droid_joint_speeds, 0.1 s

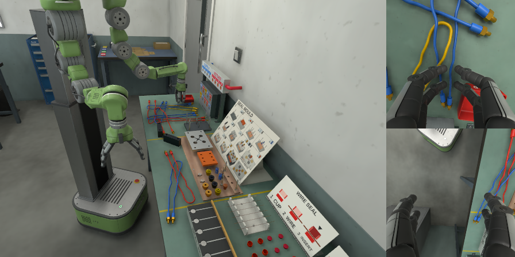R joints 34 -19 66 63 56 -142 -13, 406 -419 187, 0 0 -100, 82 57 0, 126, tips 18 -74 147, 18 74 147, -18 74 147, -18 -74 147. L joints 44 2 24 67 39 -117 -61, 373 485 39, -3 -2 -100, -55 83 0, 13, tips 18 15 147, 18 -14 147, -18 -14 147, -18 14 147. Torso joints 827. Base. Camera 801 -1021 756, -17 83 -52, 97 24 6

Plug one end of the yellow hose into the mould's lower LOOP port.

[0.00, -0.01, 0.01, 0.01, 0.01, -0.01, 0.00, 0.00, 0.000, 0.000, 0.000, 0.000, 0.000, 0.000, 0.000, 0.000, 0.000, 0.000, 0.000, 0.000, 0.01, 0.04, -0.09, -0.06, -0.07, 0.15, -0.05, 0.89, 0.000, 0.000, 0.000, 0.000, 0.000, 0.000, 0.000, 0.000, 0.000, 0.000, 0.000, 0.000, -0.001, 0.000, 0.000, 0.00]
